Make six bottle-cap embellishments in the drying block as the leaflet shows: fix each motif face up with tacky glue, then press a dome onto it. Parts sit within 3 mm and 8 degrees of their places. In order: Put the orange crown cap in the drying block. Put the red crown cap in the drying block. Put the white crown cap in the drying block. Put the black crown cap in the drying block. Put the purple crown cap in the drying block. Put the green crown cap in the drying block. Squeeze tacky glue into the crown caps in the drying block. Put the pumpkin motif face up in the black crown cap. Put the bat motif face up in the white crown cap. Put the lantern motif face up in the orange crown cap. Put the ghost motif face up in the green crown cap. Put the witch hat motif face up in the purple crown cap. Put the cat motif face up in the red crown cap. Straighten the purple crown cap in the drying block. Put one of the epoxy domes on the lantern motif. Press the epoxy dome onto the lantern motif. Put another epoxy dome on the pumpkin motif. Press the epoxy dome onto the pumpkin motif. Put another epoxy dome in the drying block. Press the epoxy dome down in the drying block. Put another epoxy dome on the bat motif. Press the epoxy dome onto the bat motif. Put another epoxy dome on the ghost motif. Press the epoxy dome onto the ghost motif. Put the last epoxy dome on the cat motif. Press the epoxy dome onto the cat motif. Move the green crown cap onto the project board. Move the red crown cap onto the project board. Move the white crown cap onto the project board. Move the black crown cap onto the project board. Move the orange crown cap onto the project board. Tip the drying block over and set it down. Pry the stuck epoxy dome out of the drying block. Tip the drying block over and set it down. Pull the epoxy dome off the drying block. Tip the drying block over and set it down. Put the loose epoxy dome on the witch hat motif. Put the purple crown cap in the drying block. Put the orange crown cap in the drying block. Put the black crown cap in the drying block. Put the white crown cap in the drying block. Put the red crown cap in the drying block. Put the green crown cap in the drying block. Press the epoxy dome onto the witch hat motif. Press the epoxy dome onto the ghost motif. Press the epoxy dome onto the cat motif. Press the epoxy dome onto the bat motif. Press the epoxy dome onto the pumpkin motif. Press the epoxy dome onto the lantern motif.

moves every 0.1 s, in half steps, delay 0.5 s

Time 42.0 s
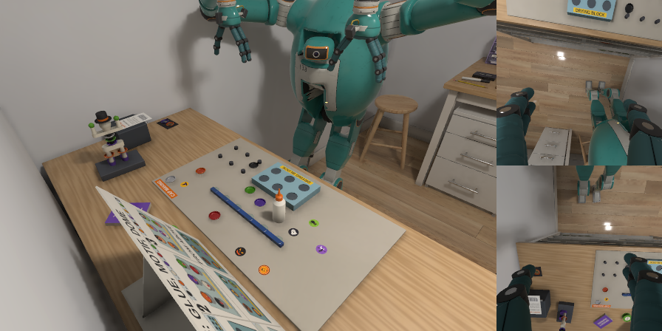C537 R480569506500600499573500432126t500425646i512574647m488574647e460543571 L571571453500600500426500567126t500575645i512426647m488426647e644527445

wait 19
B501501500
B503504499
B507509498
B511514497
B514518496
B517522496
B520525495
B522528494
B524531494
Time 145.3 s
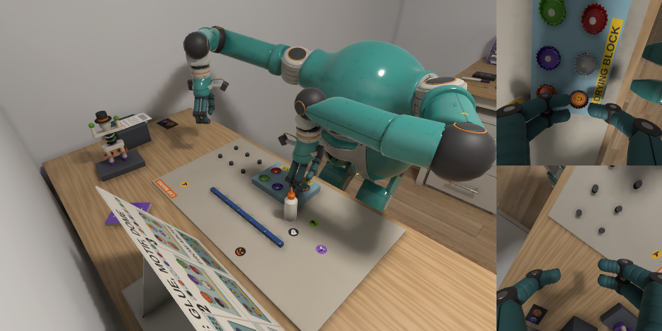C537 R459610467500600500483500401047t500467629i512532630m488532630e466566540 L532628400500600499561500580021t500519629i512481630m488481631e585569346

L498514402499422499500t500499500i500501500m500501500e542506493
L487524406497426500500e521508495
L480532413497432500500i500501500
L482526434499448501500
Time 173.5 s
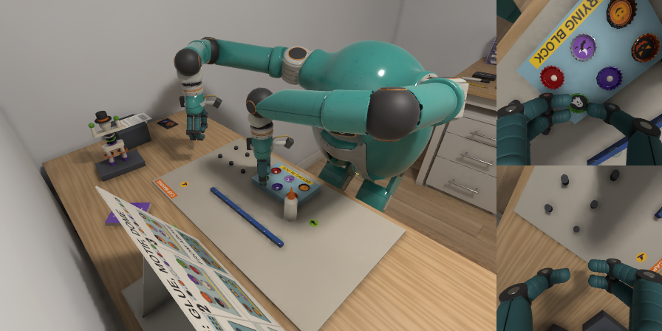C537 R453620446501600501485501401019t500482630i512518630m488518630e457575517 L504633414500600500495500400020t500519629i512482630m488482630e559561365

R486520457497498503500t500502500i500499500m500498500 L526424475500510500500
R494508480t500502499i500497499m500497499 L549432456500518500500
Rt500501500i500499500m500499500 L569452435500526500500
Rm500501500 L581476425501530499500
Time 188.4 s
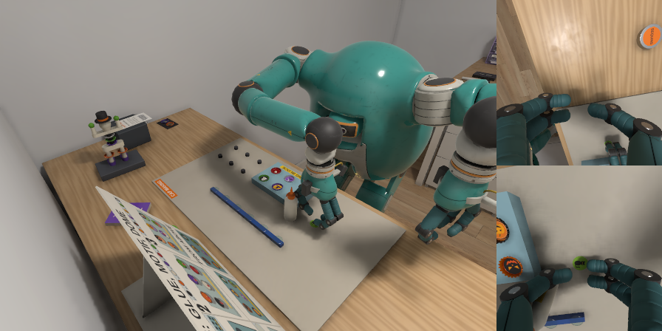C537 R534634373500600500559500419018t500482629i512517630m488518630e496583438 L583611339500600500412500453022t500520629i512481631m488481630e657560354

hold
Rt500501500
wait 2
R501514501501500501500t500497500i500502499m500503500
R503526500504500504500
R503524500m500503500
R501516499
R500516500
R500516500
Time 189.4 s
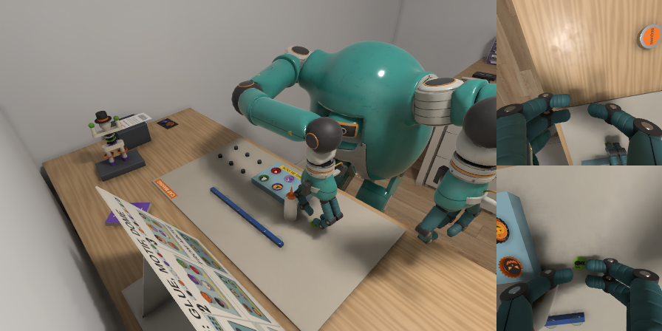C537 R534634373500600500559500419015t500483629i512516631m488515630e496583438 L583611339500600500412500453022t500520629i512481631m488481630e657560354

R499512501i500501501
hold
Rt500500501m500501502
hold
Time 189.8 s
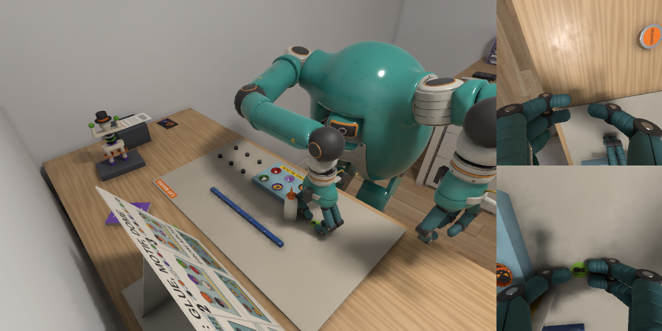C537 R534639373498600502559502419020t500481629i512518630m488518631e497585437 L583611339500600500412500453022t500520629i512481631m488481630e657560354

Rt500504501i500498502m500497502
R499514501i500496501m500496501
R499518501t500501500i500499501m500499501
R499520501503500500500t500501499i500499500m500499500
R497522503t500503499i500498500m500498500
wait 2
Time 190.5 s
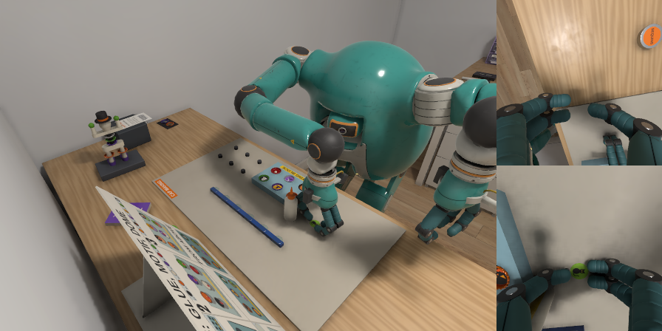C537 R534639373499600501559501419019t500482629i512517630m488518630e497586437 L584611339500600500412500453022t500520629i512481631m488481630e657560354

hold
R497506503t500502500i500499501m500499501
R497492503
R499474501e501478499
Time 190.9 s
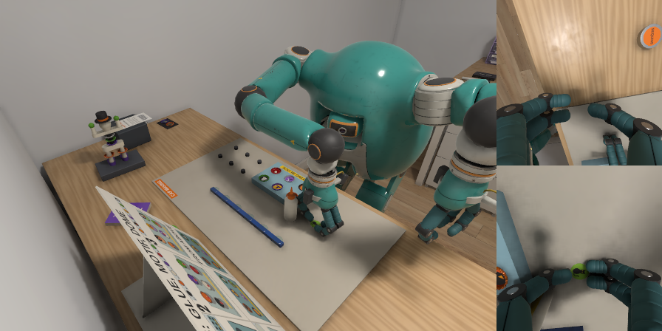C537 R534639373499600501559501419017t500482628i512517629m488517629e497586437 L584611339500600500412500453022t500520629i512481631m488481630e657560354

R499458504500502500500i500498499e497470503
R498454517500512500500m500498499e488474507
R498458534500526500500
R495476564500546500500
R489490591500566500500
R481500603500576500500
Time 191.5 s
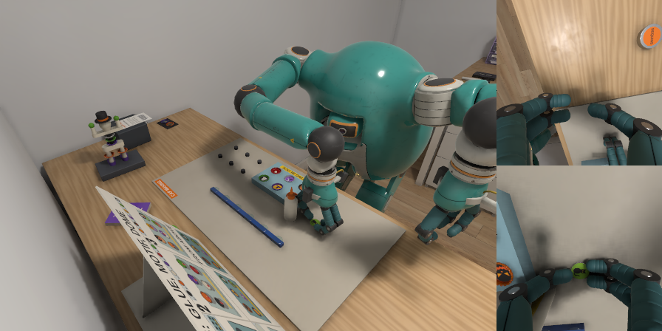C537 R534637373499600502559502419017t500483629i512517630m488517630e497584437 L583611339500600500412500453022t500520629i512481631m488481630e657560354

R472500603500580500500i500499500e430502566
R459500599500584500500
R449500595501582501500
R441502590503580500500
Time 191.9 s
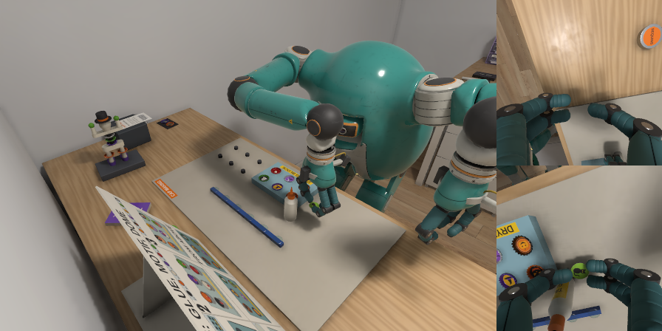C537 R534628381499600501541501409017t500483629i512517630m488517630e491580441 L583611339500600500412500453022t500520629i512481631m488481630e657560354

R439502577501574499500
R450502557501556499500
R467500535501536499500
R485500516501516501500
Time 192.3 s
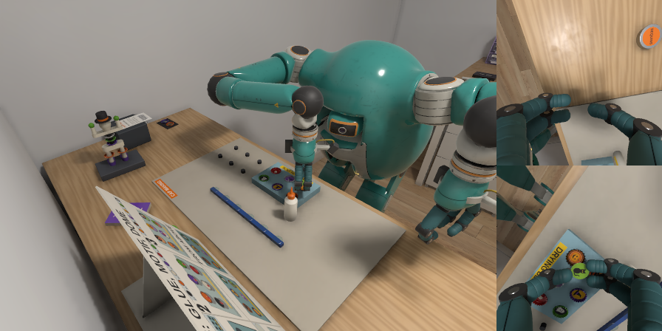C537 R526628406499600500475499403017t500483629i512517630m488517630e472581460 L583611339499600500412500453022t500520629i512481631m488481630e657559354

R496500504501504501500t500501500
hold
hold
R501514501500490500500
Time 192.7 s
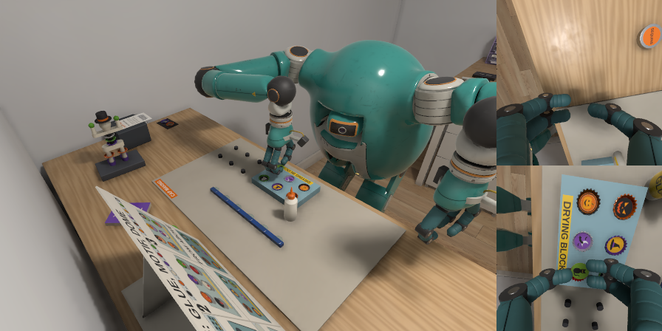C537 R515628420500600499435500424017t500483629i512517630m488517630e464582473 L583611339500600500412500453022t500520629i512481631m488481630e657559354

R500524503500482500500
R499522501
R500512500499496499500
hold
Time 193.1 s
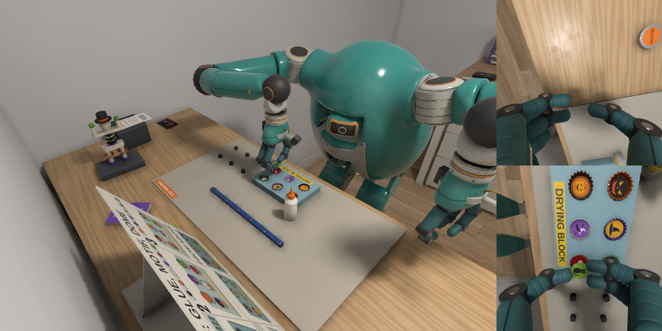C537 R513628422500600500430500429017t500482629i512516630m488517630e463581476 L583611339500600500412500453022t500520629i512481631m488481630e657559354

R500502500500500500500
hold
hold
Lt500501501
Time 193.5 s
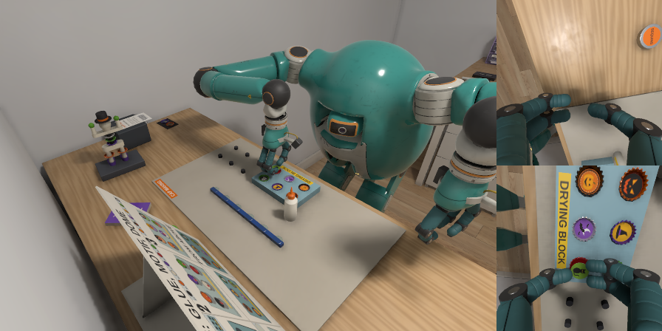C537 R513632422500600500436500423017t500482630i512516630m488517630e463584477 L583611339500600500412500453022t500520629i512481631m488481630e657559354

Lt500507507i500493506m500493506
Lt500521515i500477515m500477515
Lt500541517i500457517m500458517
Lt500545510i500453510m500453510
Lt500531503m500467502
Lt500518498i500484498m500483498
Lt500507498
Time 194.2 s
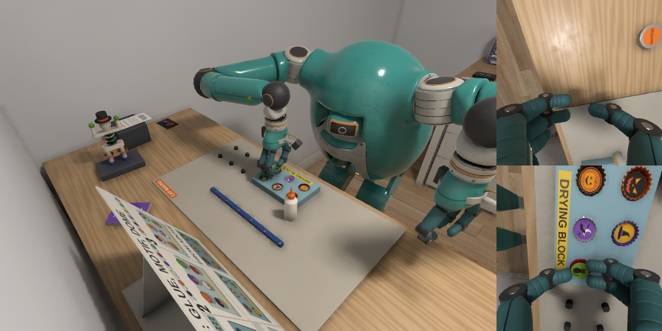C537 R513633422500600500436500423017t500482630i512516630m488517630e463584477 L583611339500600500412500453029t500524633i512478634m488478634e657559354

Li500498499
Rm500499500 L497500500t500497499i500503499m500504499
Rt500501500 L483504503t500489500i500511500m500512500
Rt500499500i500501500m500501500 L462510511500498500500t500489500i500511500
